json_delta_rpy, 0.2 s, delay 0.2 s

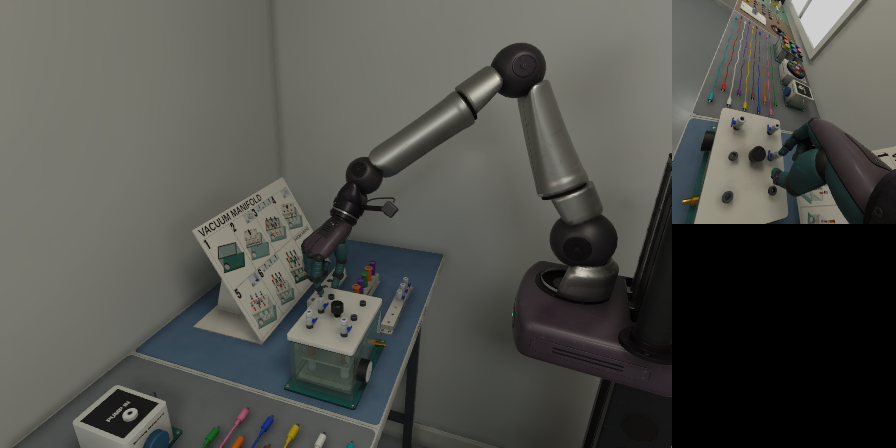R 500 241 179, 0 1 -100, 37 93 0, 11, tips 15 29 124, 15 66 126, 7 43 74, -10 40 66, -21 39 60. Base. Camera 112 912 643, 44 -81 -39, -88 -48 -1

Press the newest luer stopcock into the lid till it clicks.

{"arm": {"position": {"x": -0.5, "y": 0.5, "z": -8.2}, "grip": 0.12}}
